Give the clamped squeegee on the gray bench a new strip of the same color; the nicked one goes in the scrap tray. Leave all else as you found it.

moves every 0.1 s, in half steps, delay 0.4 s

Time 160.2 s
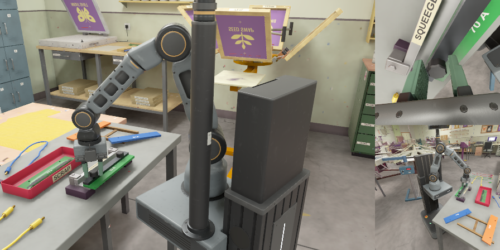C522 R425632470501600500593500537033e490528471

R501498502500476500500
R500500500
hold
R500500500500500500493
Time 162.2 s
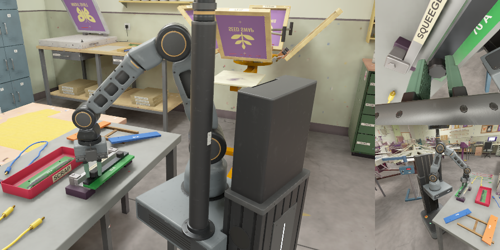C522 R424631470500600500598500521025e490528471

R501500502502618499500
R501500502502618499500
R501500502502618499500
R501500502502620499500
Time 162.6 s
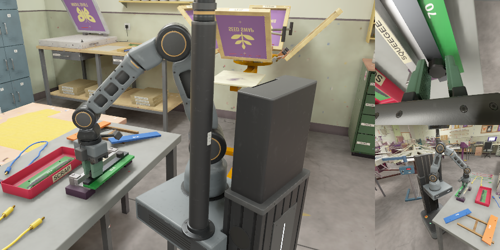C522 R424631470499600499577500437025e490528471

R503500500502620499500
R502500499502620499500
R502500499502620499500
R502500499502620499500
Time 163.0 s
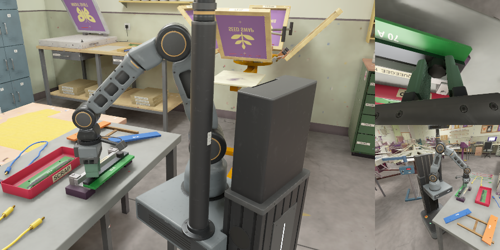C522 R424632470499600500500500400025e490528471

R502500499502620499500
R502500499502620499500
R500500500502620499500
R500500500502620499500
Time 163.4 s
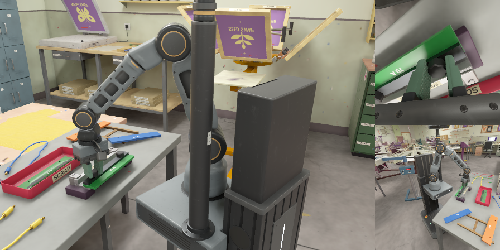C522 R424632470499600500422499438025e490528471

R500500500502620499500
R500500500502620499500
R500500500500618500500
R500500500500610500500
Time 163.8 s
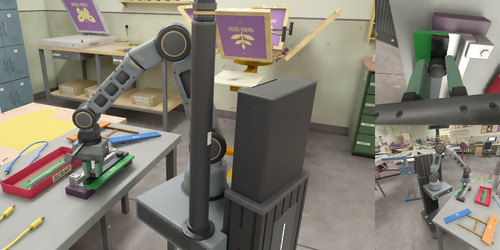C522 R424632470499600500403499523025e490528471

R500500500500570500500
R500500500500524500500
hold
hold
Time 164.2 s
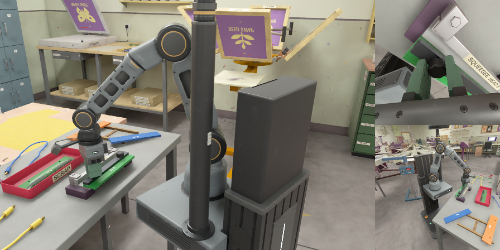C522 R425632470500600500456500590025e490528471

R500500500500500500510
R500500500500500500508
hold
hold
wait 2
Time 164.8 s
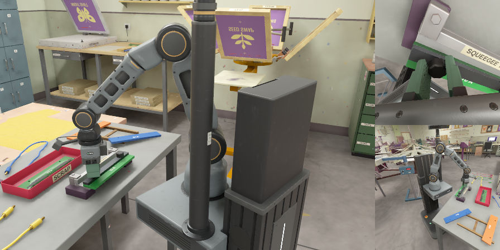C522 R425632470500600500476500597025e490528471

R500500500500474500500
R500500500500426500500
R500500500500392500500
R500500500499382498500
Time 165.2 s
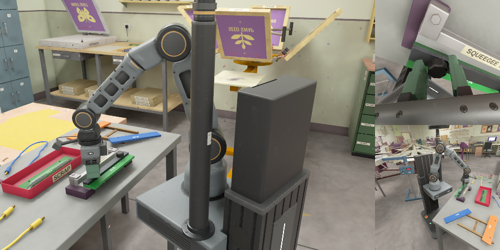C522 R425632470500600500476500597033e490528471

R500500500499382498500
R500500500500380500500
R500500500500380500500
R500500500499380498500
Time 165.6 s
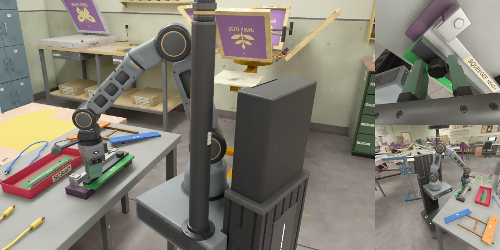C522 R425632470500600500434500575033e490528471

R500500500499380498500
R500500500498382501500
R500500500498382501500
R500500500500380500500
